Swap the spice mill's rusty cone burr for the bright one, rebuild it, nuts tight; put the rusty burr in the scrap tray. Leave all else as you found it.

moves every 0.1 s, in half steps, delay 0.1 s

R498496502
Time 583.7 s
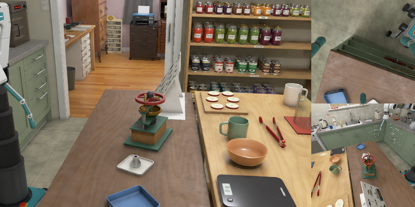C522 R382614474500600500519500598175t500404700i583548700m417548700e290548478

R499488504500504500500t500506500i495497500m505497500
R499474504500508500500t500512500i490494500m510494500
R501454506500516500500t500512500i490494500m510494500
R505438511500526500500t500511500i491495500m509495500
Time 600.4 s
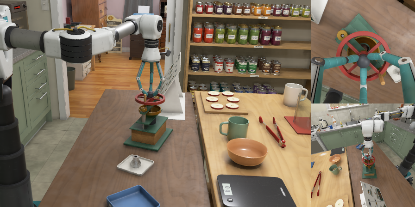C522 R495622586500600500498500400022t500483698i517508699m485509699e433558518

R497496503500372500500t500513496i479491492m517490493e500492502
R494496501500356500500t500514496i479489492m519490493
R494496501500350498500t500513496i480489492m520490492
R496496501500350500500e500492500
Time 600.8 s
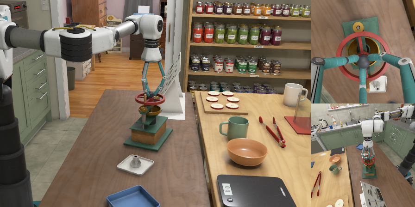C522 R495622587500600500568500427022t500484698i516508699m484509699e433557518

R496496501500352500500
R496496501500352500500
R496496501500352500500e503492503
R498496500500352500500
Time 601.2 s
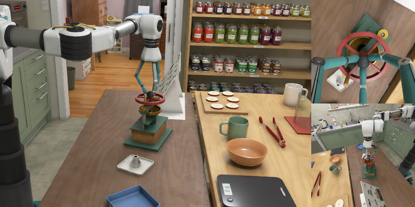C522 R495621586500600500599500516022t500484698i516508699m484509699e433555518

R498496502500352500500
R498496502500352500500
R497496503500352500500e500496502
R497496503500352500500
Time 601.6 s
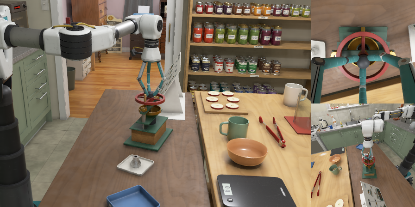C522 R495621586500600500561500579022t500483698i515508699m484508699e433555518

R497496503500352500500m521491492
R497496503500352500500e500490500
R497496503500352500500
R497496505500352500500
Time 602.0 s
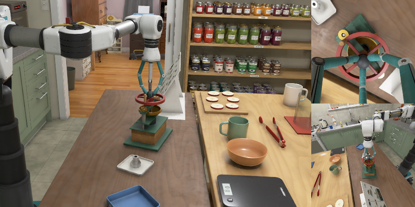C522 R495621586500600500469500595022t500483698i515508699m484508699e433553518

R497496505500352500500t500511496i484490493m520493493
R497496505500352500500t500513496i481489493m522492492e501498504
R497496503500350500500
R495496503500350498500
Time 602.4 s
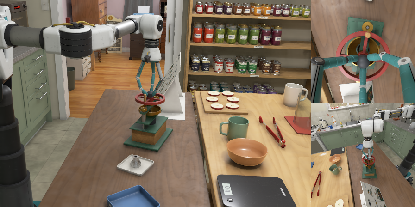C522 R495621586500600500408500538022t500483698i516507699m484509699e433553518

R495496503500352500500m521491492e500494500
R495496503500352500500
R495496503500352500500
R495496503500360500500t500510497i485493495m515493495
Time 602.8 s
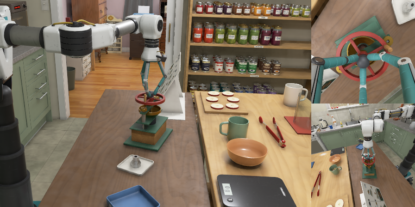C522 R495621586500600500411500455022t500483698i516507699m485509699e433552518

R495496503500398500500t500503499i495497498m505498498
R495496503500442500500t500499500i500501500m499500500
R495496503500476500500t500499500i501501500m499501500
Rt500499500i501501500m498501500
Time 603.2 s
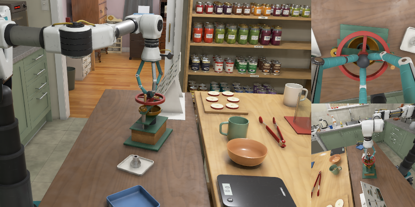C522 R495621587500600500432500427026t500481698i518509700m483509699e433553518

Rt500498500i501500500m498501500
Rt500497500i501501500m497502500
Ri501501499
Rt500500499
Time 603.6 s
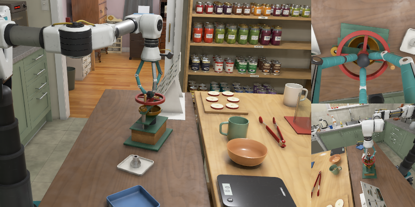C522 R495621587500600500433500426032t500479698i520510699m480511699e433553518

Rt500501500
R498498500t500499500i501502500
Rt500498501m499501500e500496500
R498498500t500498501m499501501
hold
R498498500
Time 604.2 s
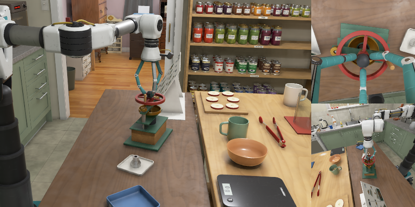C522 R495621586500600500433500426035t500476699i521511699m479512699e433552518

Rt500499500
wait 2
R497498503500548500500
R497498503500596500500
R497498503500634500500e500500500
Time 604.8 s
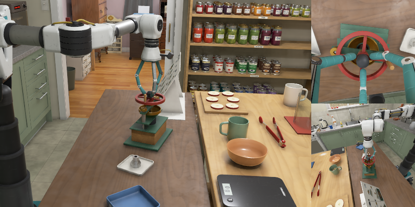C522 R495621586500600500423500436036t500475699i521511699m479512700e433553518

R498496500500644498500
R498496500500648498500
R496498501500648500500
R497498503500650500500e501506504
